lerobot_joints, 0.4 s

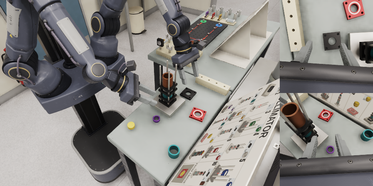R joints -59 49 -44 113 116 32 53, 497 81 133, 50 59 -64, 77 -64 0, 40. L joints 6 25 -10 111 -19 19 173, 498 307 79, 39 -4 -92, -8 -100 1, 62. Torso joints 584. Base. Camera 834 -220 630, -56 41 -72, 67 74 -9
{"right_j1.pos": -59.2, "right_j2.pos": 48.8, "right_j3.pos": -44.0, "right_j4.pos": 113.0, "right_j5.pos": 115.6, "right_j6.pos": 32.4, "right_j7.pos": 53.5, "right_grip.pos": 36, "left_j1.pos": 6.3, "left_j2.pos": 24.8, "left_j3.pos": -9.8, "left_j4.pos": 110.8, "left_j5.pos": -18.7, "left_j6.pos": 18.6, "left_j7.pos": 173.3, "left_grip.pos": 57, "t1.pos": 584.0, "forward.pos": 0.0, "left.pos": 0.0, "turn_left.pos": 0.0}

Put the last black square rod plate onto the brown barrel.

{"right_j1.pos": -57.3, "right_j2.pos": 50.9, "right_j3.pos": -43.5, "right_j4.pos": 111.8, "right_j5.pos": 116.6, "right_j6.pos": 34.0, "right_j7.pos": 52.1, "right_grip.pos": 40, "left_j1.pos": -14.0, "left_j2.pos": 34.4, "left_j3.pos": -31.0, "left_j4.pos": 104.5, "left_j5.pos": -1.6, "left_j6.pos": 24.4, "left_j7.pos": 173.7, "left_grip.pos": 57, "t1.pos": 584.1, "forward.pos": -0.1, "left.pos": 0.1, "turn_left.pos": 0.0}
